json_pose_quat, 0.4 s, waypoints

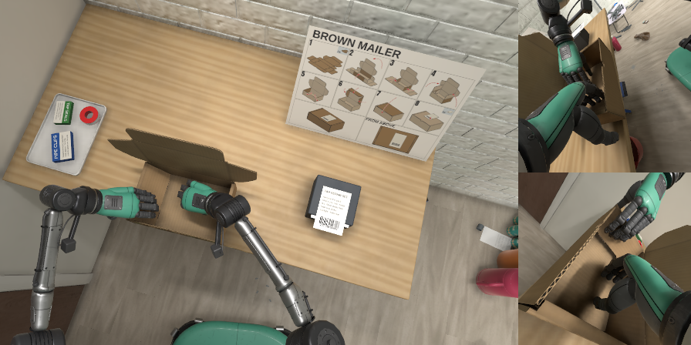R 621 111 869, 25 0 -97, 11 99 3, 45, tips 15 17 124, 21 76 126, 4 77 125, -13 77 122, -27 79 110. L 569 274 900, 4 0 -100, -11 99 0, 75, tips 15 -2 124, 21 -92 126, 4 -92 125, -12 -90 122, -28 -94 108. Base. Camera 455 -64 1874, 25 2 -97, 9 -100 0
{"right": {"position": [0.621, 0.111, 0.869], "rotation": [0.128, 0.058, 0.990, 0.008], "gripper": 0.045, "thumb": [0.015, 0.017, 0.124], "index": [0.021, 0.076, 0.126], "middle": [0.004, 0.077, 0.125], "ring": [-0.013, 0.077, 0.122], "little": [-0.027, 0.079, 0.110]}, "left": {"position": [0.569, 0.274, 0.900], "rotation": [0.019, -0.054, 0.998, 0.000], "gripper": 0.075, "thumb": [0.015, -0.002, 0.124], "index": [0.021, -0.092, 0.126], "middle": [0.004, -0.092, 0.125], "ring": [-0.012, -0.090, 0.122], "little": [-0.028, -0.094, 0.108]}, "base": [0.000, 0.000, 0.000]}

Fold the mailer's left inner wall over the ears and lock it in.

{"right": {"position": [0.621, 0.109, 0.854], "rotation": [0.123, 0.059, 0.991, 0.006], "gripper": 0.048, "thumb": [0.022, 0.017, 0.125], "index": [0.022, 0.083, 0.126]}, "left": {"position": [0.571, 0.275, 0.896], "rotation": [0.013, -0.044, 0.999, 0.000], "gripper": 0.073, "thumb": [0.015, -0.004, 0.124], "middle": [0.004, -0.091, 0.125], "ring": [-0.013, -0.088, 0.122], "little": [-0.028, -0.090, 0.109]}}
